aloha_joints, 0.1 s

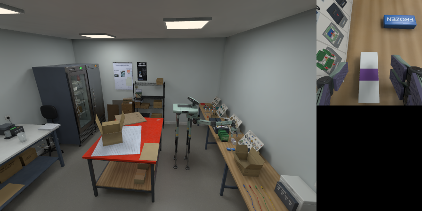R joints 51 102 -95 67 -116 101 103, 826 -347 933, -1 -64 -77, -100 3 0, 71. Torso joints 618. Base. Camera -295 -2616 2255, -8 94 -33, 100 8 0
[0.894, 1.785, -1.652, 1.174, -2.019, 1.766, 1.800, 0.59, 0.618, 0.000, 0.000, 0.000]

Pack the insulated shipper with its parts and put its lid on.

[0.893, 1.741, -1.680, 1.187, -2.043, 1.736, 1.834, 0.60, 0.618, 0.000, 0.000, 0.000]
